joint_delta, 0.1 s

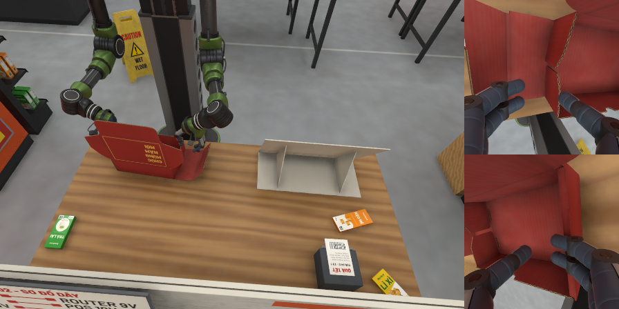R joints 5 -3 94 69 -85 90, 479 -88 101, 14 47 -87, -14 -86 -49, 22, tips 0 -20 146, 12 19 147, -12 18 147. L joints 11 8 91 56 -108 87, 491 180 115, -2 -27 -96, -9 -96 27, 40, tips 0 29 145, 12 -28 147, -12 -28 147. Torso joints 724. Base. Camera 1161 383 955, -61 -2 -80, -7 100 2

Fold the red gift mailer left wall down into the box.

R502502478507504480518t500500500i500512503m500523503 L557548448484455461501i500500500m500500500 T499 B500500500
